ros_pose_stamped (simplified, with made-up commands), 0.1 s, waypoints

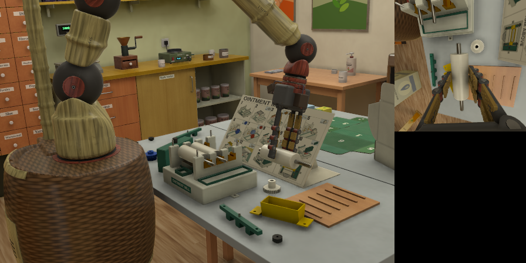R 496 -256 860, -29 -4 -96, 95 8 -29, 42. Base. Camera -219 -1152 1254, 44 85 -28, 88 -47 -6
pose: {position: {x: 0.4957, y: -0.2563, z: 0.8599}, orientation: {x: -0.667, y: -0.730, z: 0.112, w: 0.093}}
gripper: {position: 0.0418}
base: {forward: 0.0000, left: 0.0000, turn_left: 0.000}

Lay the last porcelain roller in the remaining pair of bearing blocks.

pose: {position: {x: 0.4819, y: -0.1870, z: 0.8914}, orientation: {x: -0.655, y: -0.720, z: 0.171, w: 0.151}}
gripper: {position: 0.0310}
base: {forward: 0.0009, left: 0.0000, turn_left: 0.000}
